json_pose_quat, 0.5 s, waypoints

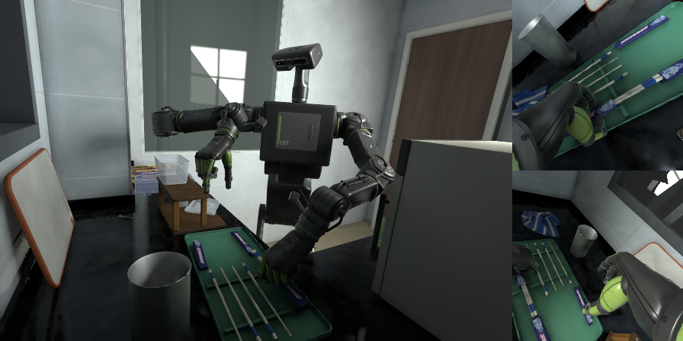R 483 -219 1015, 14 9 -99, 91 -41 9, 53, tips 15 -2 124, 15 89 125, 7 44 74, -10 40 66, -21 39 59. L 570 -38 821, -16 5 -99, -51 85 12, 8, tips 18 -30 107, 18 -63 108, 6 -44 67, -10 -42 59, -22 -40 53. Base. Camera 1114 -69 1214, -97 -8 -23, -10 99 7
{"right": {"position": [0.483, -0.219, 1.015], "rotation": [0.002, 0.837, 0.541, 0.084], "gripper": 0.053, "thumb": [0.015, -0.002, 0.124], "index": [0.015, 0.089, 0.125], "middle": [0.007, 0.044, 0.074], "ring": [-0.010, 0.040, 0.066], "little": [-0.021, 0.039, 0.059]}, "left": {"position": [0.570, -0.038, 0.821], "rotation": [0.069, 0.267, -0.960, -0.043], "gripper": 0.008, "thumb": [0.018, -0.030, 0.107], "index": [0.018, -0.063, 0.108], "middle": [0.006, -0.044, 0.067], "ring": [-0.010, -0.042, 0.059], "little": [-0.022, -0.040, 0.053]}, "base": [0.000, 0.000, 0.000]}

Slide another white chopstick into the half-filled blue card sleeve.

{"right": {"gripper": 0.024, "thumb": [0.015, 0.020, 0.124], "index": [0.015, 0.074, 0.125], "little": [-0.022, 0.039, 0.059]}, "left": {"position": [0.573, -0.042, 0.807], "rotation": [0.065, 0.263, -0.962, -0.043], "gripper": 0.000, "thumb": [0.018, -0.033, 0.105], "index": [0.019, -0.058, 0.106], "middle": [0.006, -0.044, 0.066], "ring": [-0.010, -0.042, 0.058], "little": [-0.021, -0.041, 0.053]}}
